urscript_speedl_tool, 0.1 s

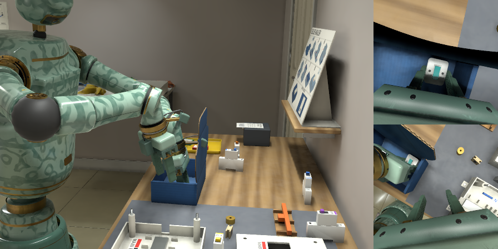R -53 403 1033, 21 97 16, 58 1 -82, 50. L 0 511 1173, 24 97 -5, -16 -1 -99, 46. Base. Camera 533, 0 25 97, 100 -1 0

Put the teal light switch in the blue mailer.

speedl(in_tool([0.000, 0.000, 0.000, 0.00, 0.00, 0.00]), a=5) # right
rq_move(139) # right
speedl(in_tool([-0.004, -0.002, -0.004, 0.00, 0.00, 0.00]), a=5) # left
rq_move(124) # left
set_base([0.000, 0.000, 0.00])
